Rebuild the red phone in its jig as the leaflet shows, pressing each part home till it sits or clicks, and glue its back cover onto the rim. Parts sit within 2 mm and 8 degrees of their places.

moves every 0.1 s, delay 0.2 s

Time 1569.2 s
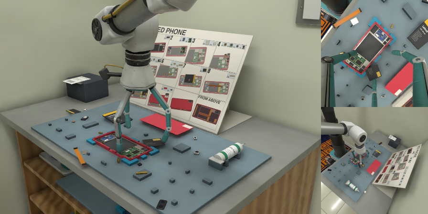C520 R487595446496599509556495582124t500431699i559534700m440534700e514486358

hold
Rt500502500
hold
hold
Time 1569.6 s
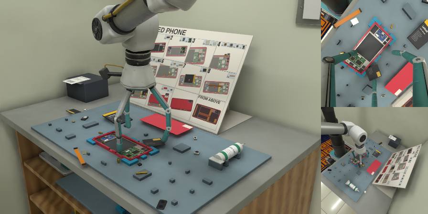C520 R487595446496599509556495582124t500431700i559534700m440534700e514486358

Rm501500500
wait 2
R497505499503498497500
R496504500503496497500
R496504500
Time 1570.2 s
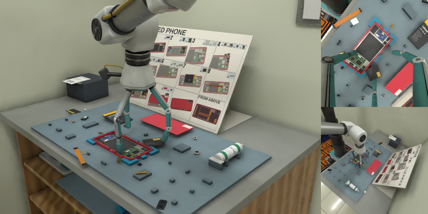C520 R487595446496599509556495582124t500432699i559534700m441535699e514486358

R497504500503498497500
hold
R498505499
hold
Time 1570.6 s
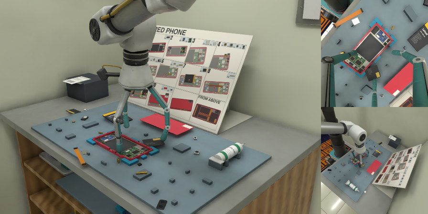C520 R487595446497599510553493584124t500432699i559534700m441534699e514487358

hold
R498501500502499499500t500501501
R498498500502498500500
R498497500
hold
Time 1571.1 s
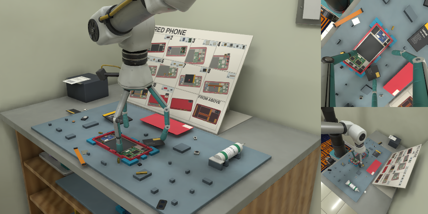C520 R487595446498599510553492585123t500432700i559534700m441534699e514487357

Rt500500499
R498501500t500499499
R498505500
R498509500499499500500
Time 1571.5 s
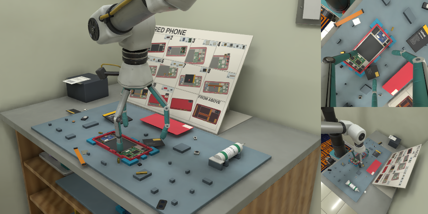C520 R487594446497599512552491585123t500433700i559534700m441534699e514486356

R497509500499497500500
R497509501499495500500
hold
R498507499
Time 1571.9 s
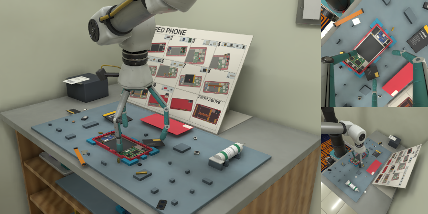C520 R486595446497599511551492586123t500432699i559534700m441534699e514487357

R499501498502502499500e501498498
R500496497503504498500t500500501
R501495497503504498500t500499501
hold
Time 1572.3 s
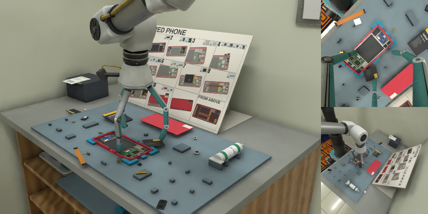C520 R486595447495599509548494587123t500432699i559534700m441534699e514486359

R499499499501501499500
hold
R498505500
R498509500500500500500
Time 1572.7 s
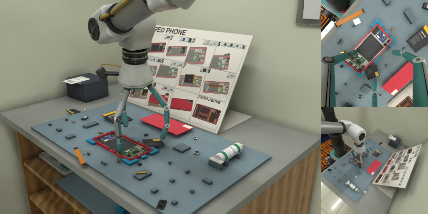C520 R487594446497599512551491586124t500431700i559534700m441534699e515486357

R497510500500498501500
R497509501500496500500
R497509501500496500500
R497507500
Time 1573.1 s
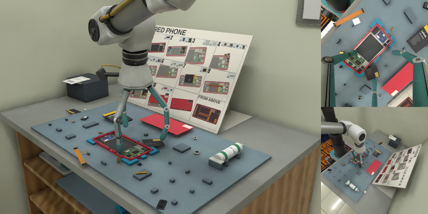C520 R486595446497599511551492586124t500432699i559534700m441534699e514486358

R499502498502501498500t500501500
R500497497503504498500
R500496497503505498500
hold
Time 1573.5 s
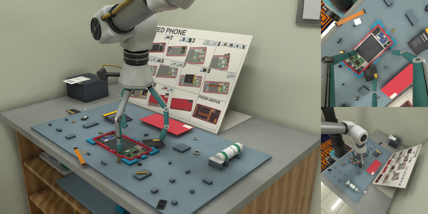C520 R486595447495599509548494588124t500431699i559534700m441534699e514486359

R499498499
hold
R499504500
R498508500500499500500
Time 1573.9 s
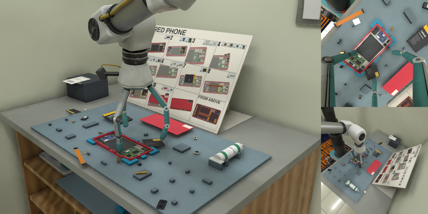C520 R487594446497599512552492585124t500432699i559534700m441534699e515486357

R497510501499497500500
R496509501499495500500
hold
R497506499t500500501
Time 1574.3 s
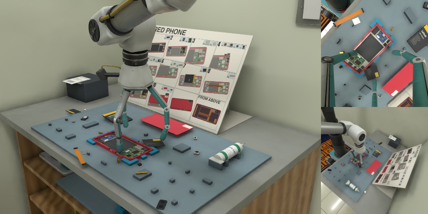C520 R486595446497599511551492586124t500432699i559534700m441534699e514486357

R499501498502502499500
R500496497503505498500
R500496497
Rt500499501
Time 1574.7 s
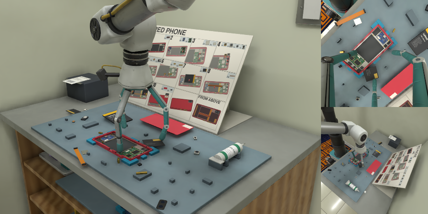C520 R486595447496599509548494588123t500432699i559534700m441534699e514486359

R499498499t500500501
R499500500t500500499
R499504500500500500500t500500499
R498509500
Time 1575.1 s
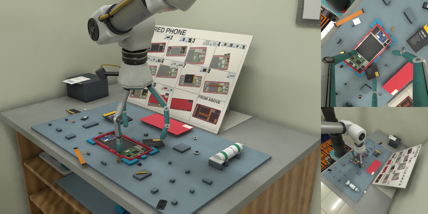C520 R487594446498599512551491585124t500431700i559534700m441534699e514486357

R497510501499497501500
R496509501500495501500
Rt500500501
R497506499501498499500
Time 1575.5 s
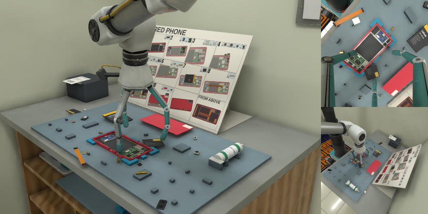C520 R487595446497599511551492586124t500431699i559534700m441534699e514487357

R498501498502502498500t500501501
R499497497502505497500e501497496
R500496497
hold
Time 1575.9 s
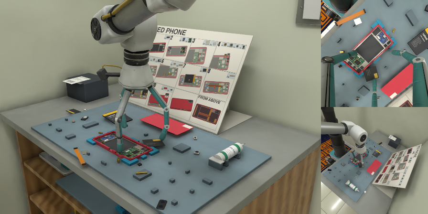C520 R486595447495599509548494588124t500432699i559534700m441534699e514486359

hold
hold
R498505500
R498509500500500501500
